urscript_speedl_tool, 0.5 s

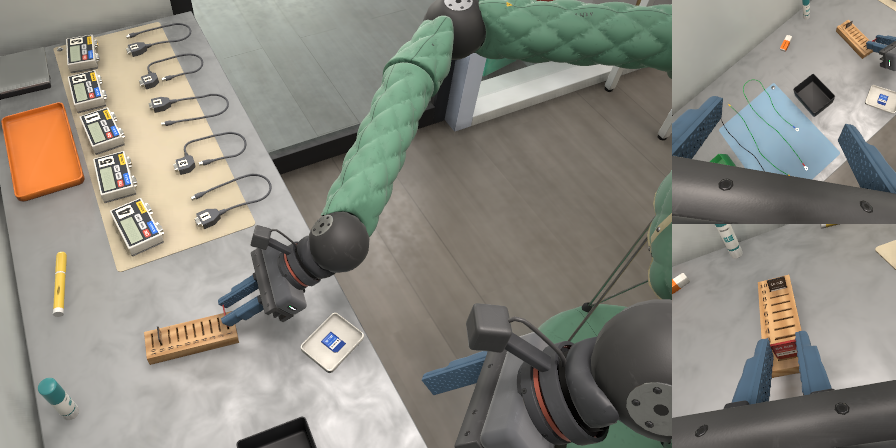R -164 835 480, -81 54 -22, -27 0 96, 23. L 70 520 183, -68 73 7, 42 30 86, 110. Camera 892, 0 79 61, 100 0 0

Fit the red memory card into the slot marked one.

speedl(in_tool([-0.019, -0.001, 0.012, 0.00, 0.00, 0.00]), a=5) # right
rq_move(255) # right
speedl(in_tool([0.000, 0.000, 0.000, 0.00, 0.00, 0.00]), a=5) # left
rq_move(0) # left
